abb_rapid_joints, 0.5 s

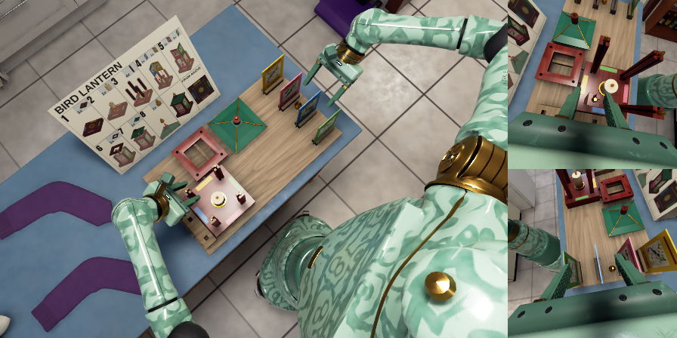R joints 0 81 -22 98 136 -68 -65, 353 -397 1057, 15 60 -79, 97 -24 0, 80. L joints 53 13 -54 59 108 -93 -46, 503 31 1021, -15 -56 -81, -97 25 0, 42. Torso joints 512. Base. Camera 278 56 1938, 12 -19 -98, -84 -54 0
T_ROB_R: MoveAbsJ [0.4,80.6,-21.9,97.5,136.5,-67.7,-65.0], vmax, fine, tool0;
T_ROB_R: g_MoveTo 79.6;
T_ROB_L: MoveAbsJ [53.2,13.3,-54.1,59.0,108.1,-93.5,-46.5], vmax, fine, tool0;
T_ROB_L: g_MoveTo 42.1;
Set_torso [511.8];
Set_base [0.0,0.0,0.0];

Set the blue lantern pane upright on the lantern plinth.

T_ROB_R: MoveAbsJ [0.9,78.1,-22.6,95.6,134.6,-67.8,-65.2], vmax, fine, tool0;
T_ROB_R: g_MoveTo 29.5;
T_ROB_L: MoveAbsJ [54.9,17.3,-53.7,65.0,111.6,-96.8,-41.0], vmax, fine, tool0;
Set_base [0.2,-0.2,0.0];
